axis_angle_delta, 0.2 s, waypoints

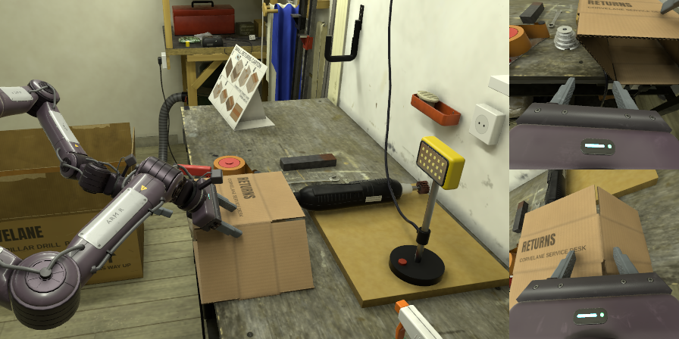R 677 -6 148, 71 18 -68, -2 -96 -28, 70. L 527 193 81, 88 -8 -47, -10 -100 -1, 70. Base. Camera 530 -868 765, 20 85 -48, 98 -22 1

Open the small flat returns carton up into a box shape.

right position: -0.1 -2.6 2.7; rotation: -0.89 0.46 0.08 0.1
left position: -0.5 -2.0 1.6; rotation: -0.07 -0.98 0.16 9.4
